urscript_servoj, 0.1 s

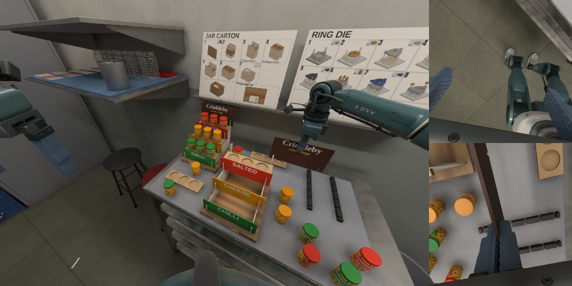R joints 94 52 -89 78 -89 95 -35, 534 -350 231, 1 -1 -100, 87 -49 1, 2. L joints 3 125 25 123 -46 91 -139, 296 294 393, 0 0 -100, 0 -100 0, 110. Torso joints 471. Base. Head -2 36. Camera 117 -4 565, 81 -3 -59, -4 -100 0
servoj([1.6456, 0.9099, -1.5475, 1.3620, -1.5499, 1.6583, -0.6025]) # right
rq_move(250) # right
servoj([0.0485, 2.1814, 0.4443, 2.1444, -0.8015, 1.5924, -2.4311]) # left
rq_move(0) # left
set_torso([0.471])
set_base([0.000, 0.000, 0.0000])
set_head([-0.0418, 0.6255])

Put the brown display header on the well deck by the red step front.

servoj([1.7244, 0.7940, -1.5685, 1.3392, -1.4965, 1.7021, -0.5060]) # right
rq_move(254) # right
servoj([0.0507, 2.1849, 0.4484, 2.1364, -0.7951, 1.5993, -2.4345]) # left
set_torso([0.467])
set_base([0.000, 0.000, -0.0003])
